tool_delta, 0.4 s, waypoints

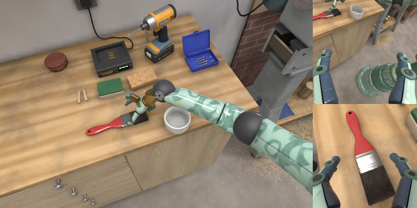R -129 608 357, -73 68 -3, -3 0 100, 68, tips 0 -40 97, 0 39 97. L -110 428 -37, 44 52 74, 90 -19 -40, 83, tips 0 50 96, 0 -49 97. Camera 1571, -4 84 54, 100 5 0

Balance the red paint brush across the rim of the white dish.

R472504543500494500501t500500500i500501500 L500500500500500500500
